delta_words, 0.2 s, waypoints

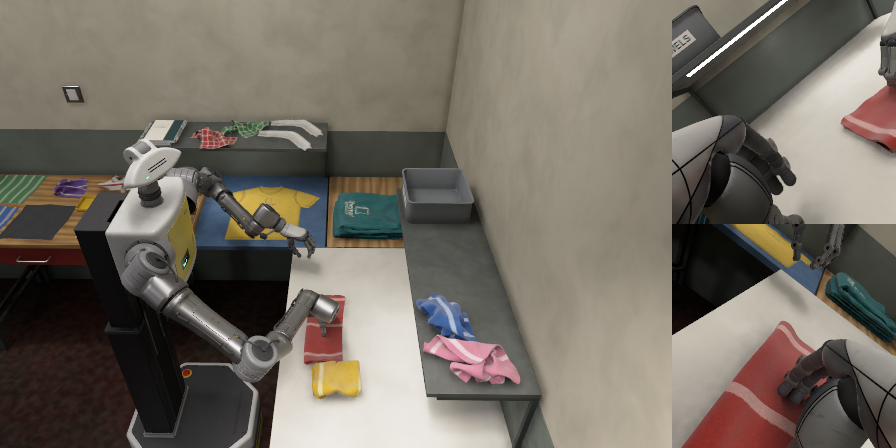R -45 1462 1302, -1 100 2, 3 -1 100, 65, tips 12 11 134, 25 91 135, 7 92 135, -11 92 132. L -130 1382 1611, 25 97 -4, -95 25 17, 28, tips 15 -29 134, 25 -73 136, 6 -73 135, -11 -73 131. Base. Camera 1485, 0 61 80, 100 0 0

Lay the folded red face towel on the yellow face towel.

R left 1 down 4 tipaway 0 open 1t500500500i500500500m500500500r500500500 L right 0 open 1t500500500i500499500m500500500r500501500 B500500500
